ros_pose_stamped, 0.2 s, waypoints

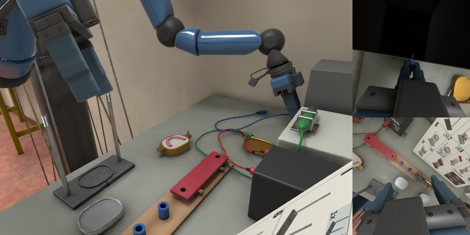R 457 -225 259, 42 5 -91, 68 -68 27, 94. L 637 318 55, 45 -1 -89, -3 -100 0, 13. Base. Camera 737 -407 354, -55 72 -42, 80 59 -4
right_pose: {position: {x: 0.4573, y: -0.2254, z: 0.2592}, orientation: {x: 0.894, y: 0.392, z: 0.207, w: 0.062}}
right_gripper: {position: 0.0940}
left_pose: {position: {x: 0.6373, y: 0.3181, z: 0.0554}, orientation: {x: 0.973, y: -0.017, z: 0.229, w: 0.002}}
left_gripper: {position: 0.0132}
base: {forward: 0.0000, left: 0.0000, turn_left: 0.000}

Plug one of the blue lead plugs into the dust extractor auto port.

right_pose: {position: {x: 0.4567, y: -0.2255, z: 0.2594}, orientation: {x: 0.894, y: 0.392, z: 0.207, w: 0.062}}
left_pose: {position: {x: 0.6347, y: 0.3182, z: 0.0560}, orientation: {x: 0.974, y: -0.016, z: 0.227, w: 0.003}}
left_gripper: {position: 0.0322}
